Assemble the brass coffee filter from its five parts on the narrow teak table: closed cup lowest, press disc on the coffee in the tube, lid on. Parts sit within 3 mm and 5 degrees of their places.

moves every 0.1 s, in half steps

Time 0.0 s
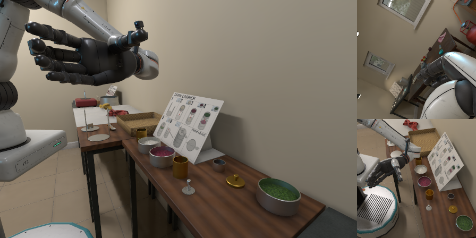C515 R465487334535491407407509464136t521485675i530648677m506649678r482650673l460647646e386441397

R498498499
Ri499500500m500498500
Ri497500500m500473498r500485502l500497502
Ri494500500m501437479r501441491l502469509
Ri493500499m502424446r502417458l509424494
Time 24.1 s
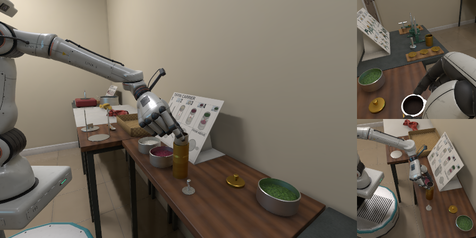C515 R506553398567574504505500400026t521535676i522601678m509564589r486561580l469560572e363478398

R498516499
R498514499
R499516497
R499516497
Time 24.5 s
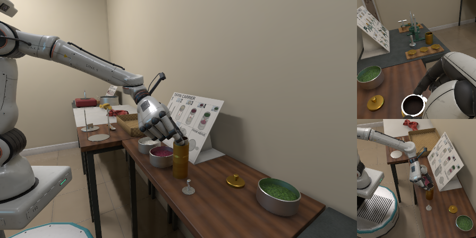C515 R506557398567574504505500400026t521535676i522601678m509564589r486561580l469560572e364479398

hold
R496500499
R496498499
hold
Rt501508499i501492499
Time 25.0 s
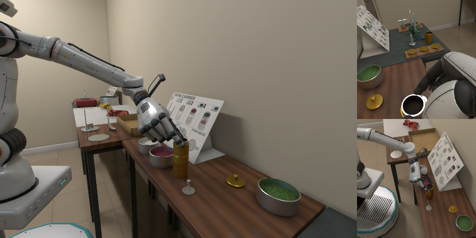C515 R505557398567574504505500400027t521535677i521602678m509564589r486561580l469560572e364479398

Rt500503500i500497500
Rt500499500i500501500
Rt500499500i500501500
Rt500498500i500502500
Rt500498500i500502500
Rt500497500i500503500
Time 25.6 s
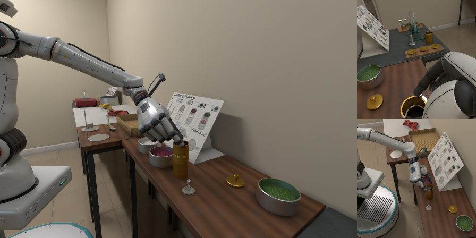C515 R505557398567574504505500400031t521532677i521604678m509564589r486561580l469560572e364479398

Rt500495500i500501500m500498507r500500504l500500503
Rm500499508r500499506l501497507
Rm500500508r500495507l502495506
R499496497m500500508r500497507l501497506
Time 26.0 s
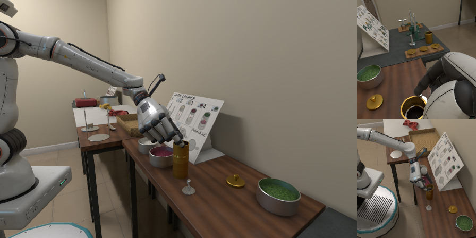C515 R505557398567574504505500400035t521528677i521605678m509563598r486558587l470556579e364479398

R492484493500496500500m500499507r500501505l500501504
R479476487500490500500m500499506r500501505l500501504
R458484472500488500500
R444504458500492500500
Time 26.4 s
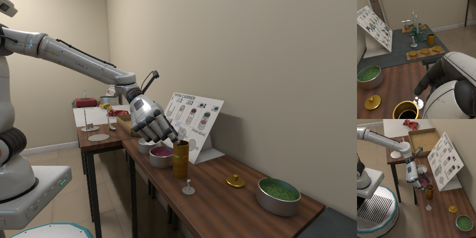C515 R499555394566574508512500401034t521528677i521605678m509562605r486558593l469556584e357477396

R447522442500492500500m500500501r500499501l501499501
R460536433500490500500r500499501
R490550432500490500500
R516562436500492500500
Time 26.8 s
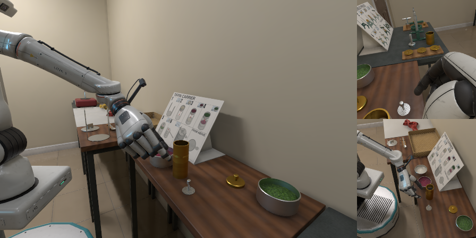C515 R494564380566574514520500402034t521528677i521605678m509562605r486557594l470555584e347477393

R538568445499494502500
R547562458
R544548472498500499500
R533532483
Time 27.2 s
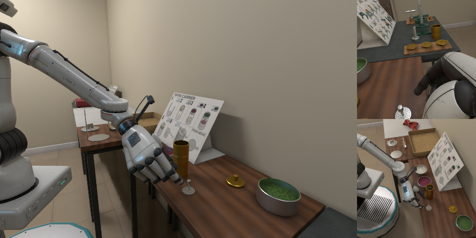C515 R503577372564575516523501403034t521528677i521605678m509562605r486557594l470555584e361478393

R517512493
hold
hold
R500498500
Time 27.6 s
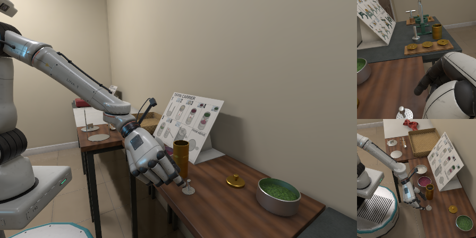C515 R504578372565575515522500403034t521528677i521605678m509562605r486557594l470555584e364478393

hold
hold
R515510505t500507500i500494500
R529520509501500498500t500512500i500488500
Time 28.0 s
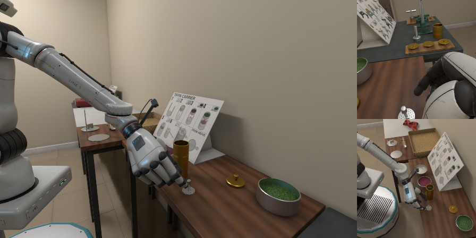C515 R507579372565575515522500402029t521532677i522602678m509562605r486557594l470555584e366479393

R533524508t500513500i500487500
R527518506t500502499i500497499
R515510505t501505499i501494499m500500498r500500498l500500499
Rt500503500i500496500m499500500r500500501l500500501
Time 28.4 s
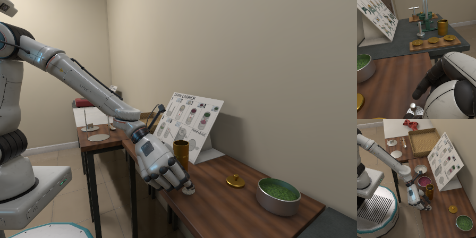C515 R512583374565574515522500402015t521541676i522592678m509562604r486557593l470555584e373481393

Rt501502500i500497500r499500500l500501500
Rt500506499i500494499m500500497r500501497l500501497
Rt500503500i500497500m500500501r500500501l501500500
R498498499500498500500i500497501r500500501l501499501
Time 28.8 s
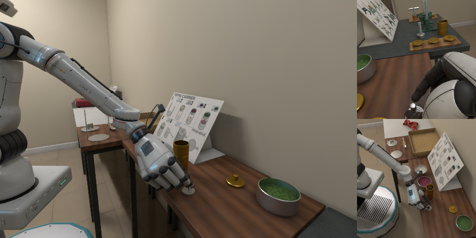C515 R512583374565574515522500403007t522546676i522587678m509561604r486557593l470556584e373481393

Rt500501501i500498501
Rt500503500i500495500
R498498499500502500500t499504500i500494500
Rt499505500i500494500
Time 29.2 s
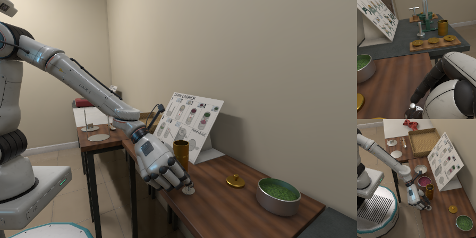C515 R512583374565574515522500402002t521549676i522582679m509561606r486557594l470555585e373481393

Rt500504500i501494500
Rt501500500i500498499
R498496499t501504499i501494498m500500499r500500499l500501499
R496478499t501509497i502491496m500500495r500500496l500500497
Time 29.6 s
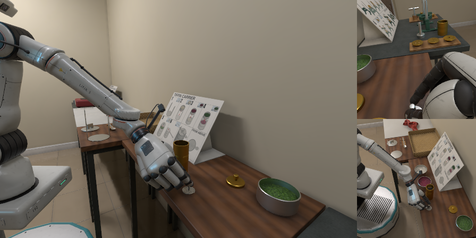C515 R512582374565574515522500403000t521549677i523579678m509562605r486557593l470556584e373481393

R492454500500502500500t501512496i502489496l501500496
R482428498500508500500m500500495r500500496l501501496
R473414500500512500500i501489497m500500495r500500496l501501496
R470406508502514501500r500501496l501501496
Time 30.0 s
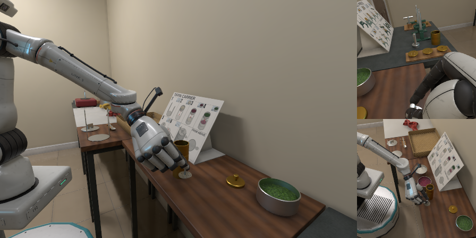C515 R507566373567574510516500401000t521551676i523579678m509562598r486557587l470556579e364478394

R474408517501518503500m500500496r500501496l500501497
R484408531499522502500m500500496r500501496l500501497
R495418544500524500500
R501442557500524500500m500500496r500501496l500501497
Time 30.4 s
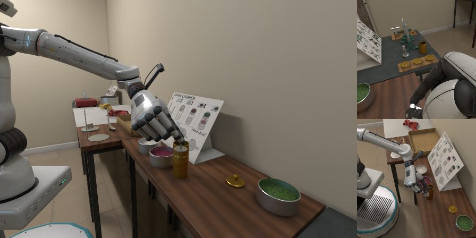C515 R505547380567574499499500400000t521550676i523579678m509562594r486558583l470558575e359478395

R501466563500522500500m500500496
R501490557500516500500
R502504542500510500500m500501497r499502499l500501499
R502506521
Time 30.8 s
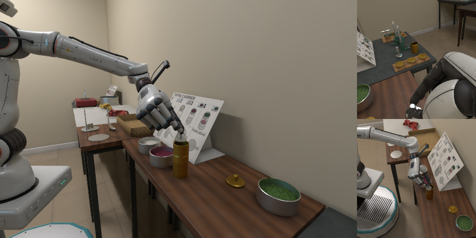C515 R505545391566574491488500401000t521550676i523579678m509563590r486559580l469559573e366479399

hold
R498498499m500501500r500502499
hold
R497498501502500501500
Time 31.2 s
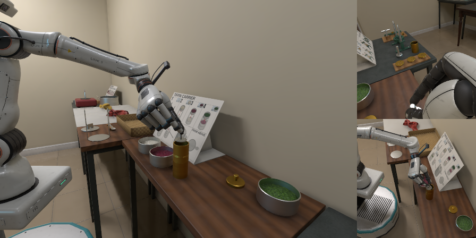C515 R505546392567574492488500401000t521550676i523579678m509564589r486561580l469559572e366479399

R501500517501500504500
R504502533500500506500
R505512531
R502524515499500502500
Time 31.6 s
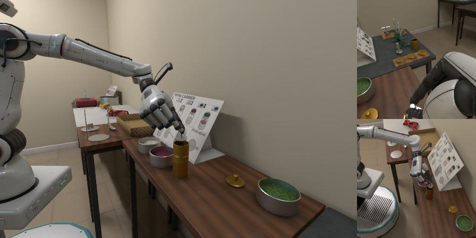C515 R506547397564576491487499401000t521550676i523579678m509564589r486561579l469559572e369480401

R499530504
R498532499
R499530497
R499530497
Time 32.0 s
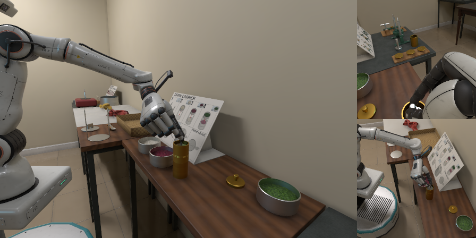C515 R506555397564576491487499401000t521550676i523579678m509564589r486561579l469559572e371481402

R496524499
R498518499
hold
hold
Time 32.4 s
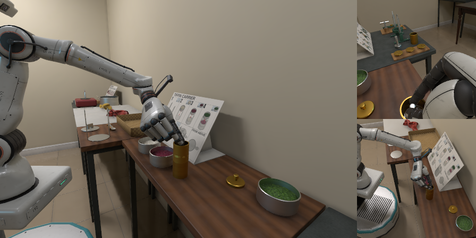C515 R506559398564576491488499401000t521550676i523579678m509564589r486561579l469559572e372481402

hold
hold
Rt501505499i501494498
Rt501500500i500499500
Rt500499500i500501500
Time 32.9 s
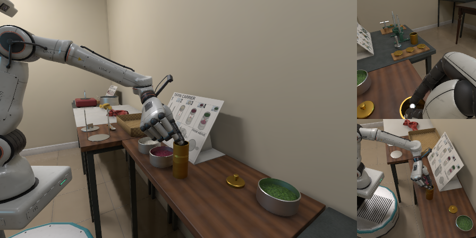C515 R506558398564577492488499401001t521549676i523580679m509564589r486561579l469559572e372481402

Rt500498500i500502500
Rt500498500i500502500
Rt500497500i499503500
Rt500496500i499504500
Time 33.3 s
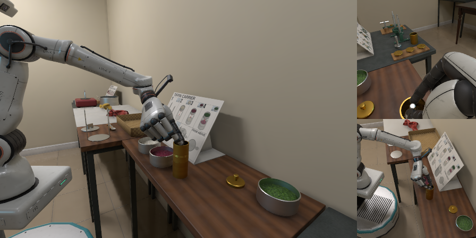C515 R506558398564577492488499401003t521548676i523581678m509564589r486561579l469559572e372481402

Rt500495500i499505500
Rt500494500i499505500
hold
R498496499t500493501i499506501
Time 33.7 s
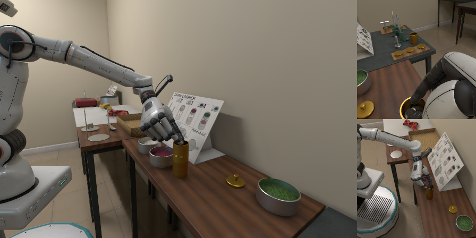C515 R506558398564577491488499401004t522548675i523582677m509564589r486561579l469559572e372481402

R498490499t500495502i499507501m500497516r500496514l501496512
R498482499t500496502i500503501
R499478497t500503500i501495499m500499509r500498509l501498507
R499482497t500507498i501491497m500500496r500500496l501501497
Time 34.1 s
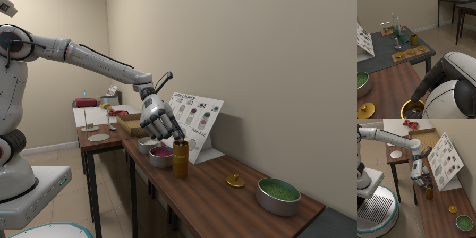C515 R506555397564577491488499401005t522546676i523582677m509562603r486558592l470556583e372481402

Rt500502500i499502500m500501502r500500501l501500501
R498496499m500500503
Rr500500503l500500503
Rm500500501r500500502l500500501
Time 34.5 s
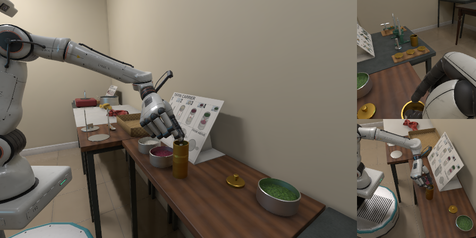C515 R506554398564577491488499401006t521546676i522586678m509562605r486557593l470556584e371481402

R505490497500502500500t500493500i499507500
R516478495501506498500t500490500i499511500r500500501
R541478490501510498500
R570490482501512498500
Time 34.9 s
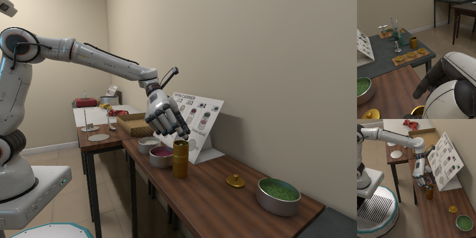C515 R512551396564576488482500402020t521537676i521596678m509562605r486557594l470555584e376482403

R593506477499512497500
R599516476499510496500
R599522476499508496500
R599528476499508496500
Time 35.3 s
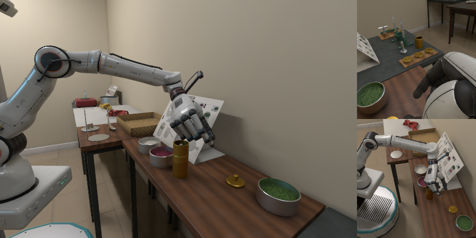C515 R535555391563576483474500403021t521536676i521596678m509562605r486557594l470555584e397494407

R594540479499506496500
R586554480499504496500
R570566482
R551580484
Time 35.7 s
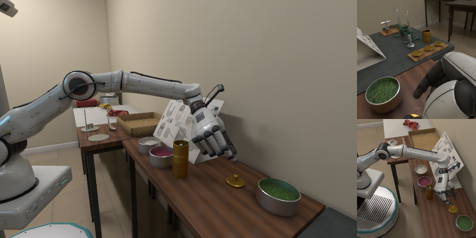C515 R552568387563575480470500404021t521536676i521596678m509562605r486557594l470555584e416513409

R529578488
R505560491
R493534496
R494512500501500498500
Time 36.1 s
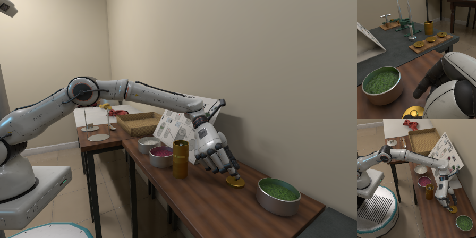C515 R554580385564574480471500404021t521536676i521596678m509562605r486557594l470555584e419517409

hold
R498498499
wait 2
R501490498
R501484496
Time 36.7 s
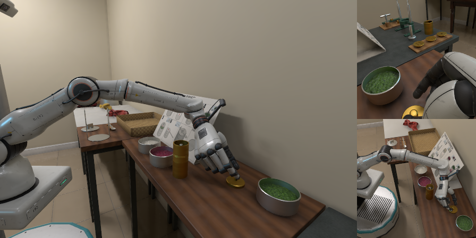C515 R554579385564574480471500404021t521536676i521596678m509562605r486557594l470555584e419518409

R499496496
R495510496
R495512496
hold
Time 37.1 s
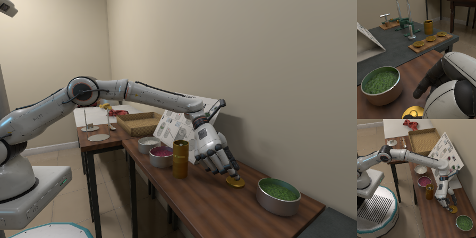C515 R554580385564574480471500404021t521536676i521596678m509562605r486557594l470555584e419517409

hold
hold
R500506506t500504500i500496500
R500518513
R501522511t500504500i500496500
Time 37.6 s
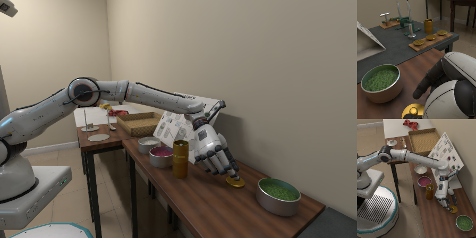C515 R554582386564574481471500404017t521539676i521594678m509562605r486557594l470555584e420518409

R499518504t500503500i500496500
R498510499t500503500i500496500
Rt500503500i500496500
Rt499503500i500495500
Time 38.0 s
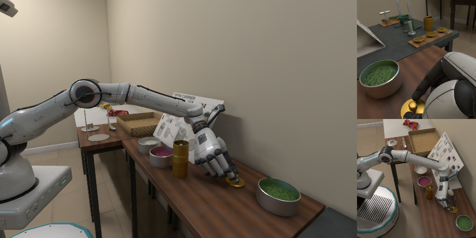C515 R554585387564574480471500404012t522542676i522590678m509562605r486557594l470555584e420520410

Rt499503500i500495500
Rt500503500i501495500
Rt500503500i500495500
Rt500503500i500495500
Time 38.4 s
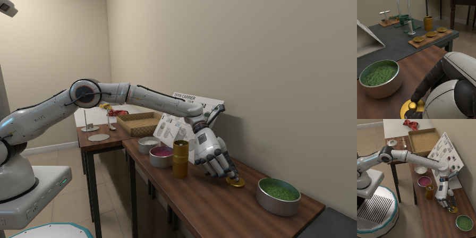C515 R554585387564574480471500404005t521546676i522584678m509562605r486557594l470555584e420519410

R498494499t500503500i500499500
R503474499i501496498r500500499
R504452499t501507498i501492497m500500496r500500496l500501497
R503432497t502510497i502489496l501500496
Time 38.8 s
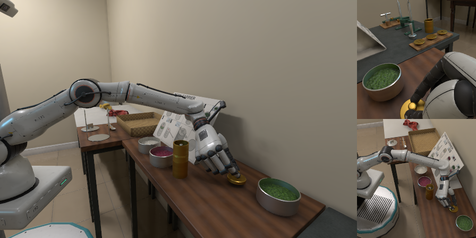C515 R555580387564574480471500404003t521547677i523582678m509562604r486557593l470556584e420519410

R495422496m500500495r500500496l501501496
R470420497t501511497m500500495r500500496l501501496
R442424499i501490497r500500496
R422428501m500500496r500501496l500501497
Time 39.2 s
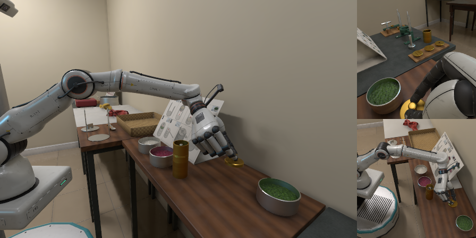C515 R549563386564574481471500404003t521548676i523581678m509562598r486557587l470557578e413509408

R415436503m500500496r500501496l500501497
R411444504
R410452506m500500496r499501496l500501497
R406460506m500500496l500501497
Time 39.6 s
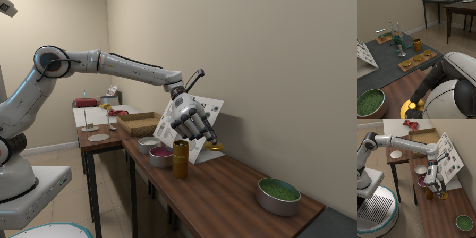C515 R530551387565574481471500404003t521548676i523581678m510562594r486558583l470558575e395493406

R401468507
R401482507m500501497r500502498l500501499
R408494507
R427502505
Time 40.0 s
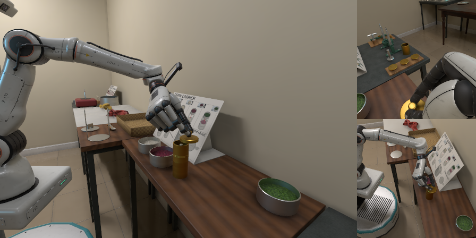C515 R509546389565574481471500404003t521548676i523581678m510563590r486560580l469560573e377483403

R449506503
R475506501
R492502500
hold
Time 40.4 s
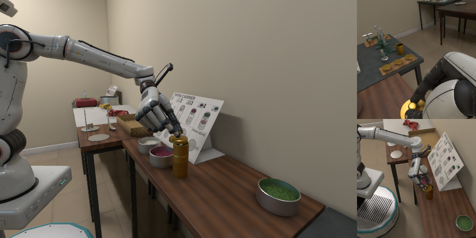C515 R503547389564574481471500404003t521548676i523581678m510564589r486560580l469560572e372481401

hold
R506500523502500501500
R512504543504500499500
R512510541504500499500
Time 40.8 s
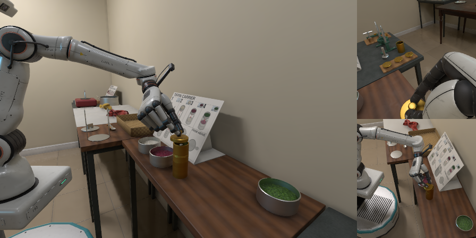C515 R504548394564575482471502404003t521548676i523581678m510564589r486560580l469560572e374482403

R507516525
R503516511503500499500
R499512502
R497510497
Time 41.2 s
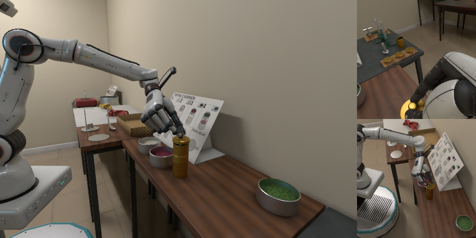C515 R505551398564574482470503405003t521548676i523581678m510564589r486560580l469560572e377483405

R497512497
R498512499
R498510499
R498504499500498500500
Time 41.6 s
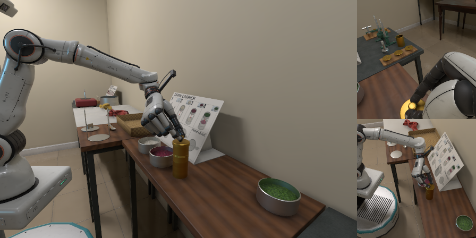C515 R505554398564574483470503405003t521548676i523581678m510564589r486560580l469560572e377483405

R497500497
hold
Rt502511497r499501499
R498498499t502508498i501493498
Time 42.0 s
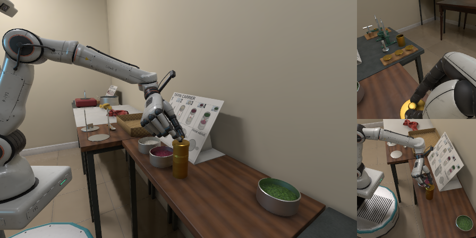C515 R505555398565575483471503404003t521548676i523581678m510564589r486560580l469560572e377483405

Rt500503499i500498499r500500499
Rt500499500i500501500r501499500
Rt500499500i500501500
Rt500498500i500502500
Rt500498500i500502500
Rt500494500i499507500m500499502r500500502l500499502
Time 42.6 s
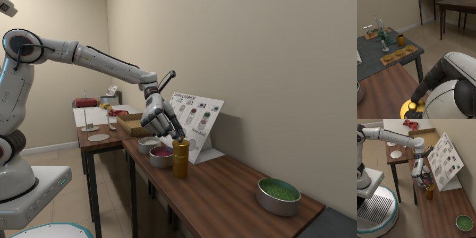C515 R505555398564575483471503404008t521545676i523584678m510563589r486560580l469560573e377483405

Rt500489500i499512500m500500503r499499502l500500504
Rt500490500i499513500m499499510r499498508l500498505
Rm499499507r500499505l501497508
Rm500496507r500499504
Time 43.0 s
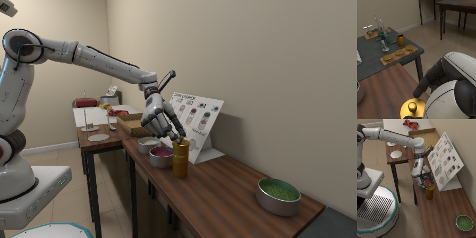C515 R505555398564575483471503404024t521534676i522598678m509562598r486558587l469556580e377483405

Rm500498505r500500503l501498504
R498494499l501500502
R493474502m500501503r500500503l501500502
R482450505r500500503
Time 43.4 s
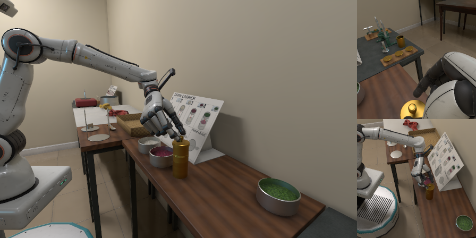C515 R504551398565574483471503404025t521534676i522599678m509560603r486558590l470556584e376483405

R463432512m500501502r500500503
R447428515m499501502r500500503l500500501
R450438512m499502502
R465458506m500501501
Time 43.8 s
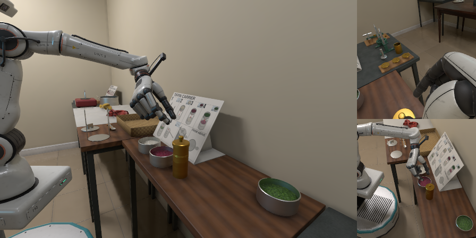C515 R495537401565574483471503404025t521534676i522599678m509561605r486558593l469556585e367480402

R482480503
hold
hold
hold
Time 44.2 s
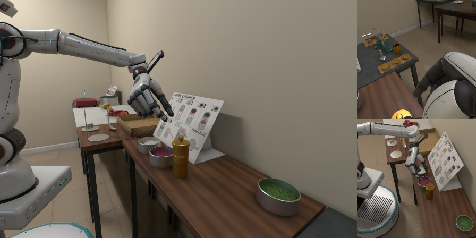C515 R493536402564574483471503404025t521534676i522599678m509561605r486558594l469556585e365479401

hold
R496498499
hold
hold
hold
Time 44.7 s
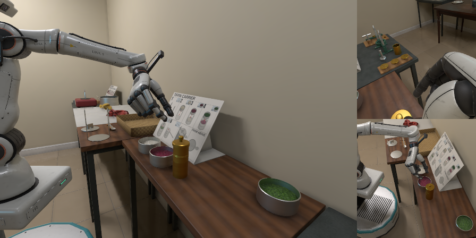C515 R493536402565574483471503404025t521534676i522599678m509561605r486558594l469556585e365479401

hold
hold
hold
hold
